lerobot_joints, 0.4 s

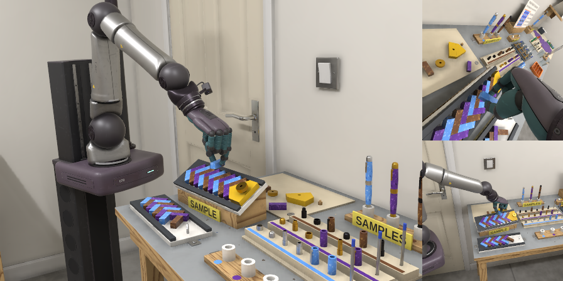R joints 14 11 7 107 15 27 -24, 546 -24 1000, 0 0 -100, 100 9 0, 3, tips 16 33 124, 16 57 126, 7 45 63, -11 43 56, -22 41 51. Torso joints 610. Base. Camera 1246 -856 1295, -64 74 -22, 76 65 -4
{"j1.pos": 13.7, "j2.pos": 10.8, "j3.pos": 6.6, "j4.pos": 106.8, "j5.pos": 14.8, "j6.pos": 26.8, "j7.pos": -23.6, "grip.pos": 4, "thumb_x.pos": 15.6, "thumb_y.pos": 32.6, "thumb_z.pos": 123.9, "index_x.pos": 15.8, "index_y.pos": 57.5, "index_z.pos": 125.8, "middle_x.pos": 6.5, "middle_y.pos": 44.7, "middle_z.pos": 62.9, "ring_x.pos": -10.5, "ring_y.pos": 42.6, "ring_z.pos": 56.0, "little_x.pos": -22.0, "little_y.pos": 41.4, "little_z.pos": 50.8, "t1.pos": 609.8, "forward.pos": 0.0, "left.pos": 0.0, "turn_left.pos": 0.0}

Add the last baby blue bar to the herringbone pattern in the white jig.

{"j1.pos": -0.5, "j2.pos": 13.3, "j3.pos": -9.0, "j4.pos": 107.1, "j5.pos": -7.5, "j6.pos": 23.5, "j7.pos": 14.2, "grip.pos": 0, "thumb_x.pos": 16.3, "thumb_y.pos": 44.9, "thumb_z.pos": 120.1, "index_x.pos": 18.2, "index_y.pos": 44.8, "index_z.pos": 121.1, "middle_x.pos": 6.5, "middle_y.pos": 44.7, "middle_z.pos": 62.8, "ring_x.pos": -10.3, "ring_y.pos": 42.5, "ring_z.pos": 56.1, "little_x.pos": -21.2, "little_y.pos": 40.6, "little_z.pos": 51.5, "t1.pos": 609.8, "forward.pos": -0.1, "left.pos": -0.2, "turn_left.pos": 0.0}
